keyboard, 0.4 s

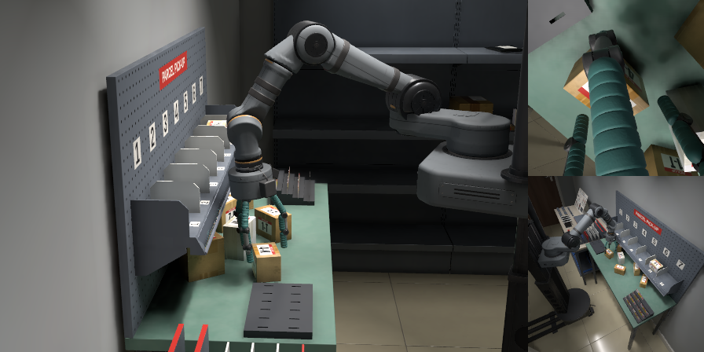R -15 638 1541, 11 99 1, -98 11 -16, 102. Camera 706, 0 29 96, 100 1 0

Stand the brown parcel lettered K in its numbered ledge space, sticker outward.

> d1 f9
